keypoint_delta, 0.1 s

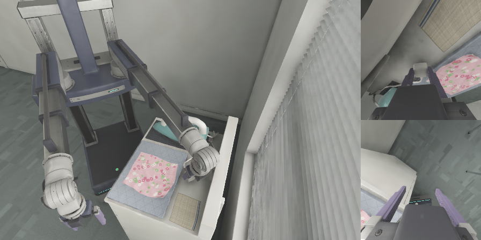R -302 740 234, 0 100 0, -98 0 -21, 80. L 49 725 415, -16 94 31, -89 0 -46, 35. Camera 1546, 1 70 71, 100 -1 0

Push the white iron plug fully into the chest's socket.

R500481501 L500481501530501515468501483
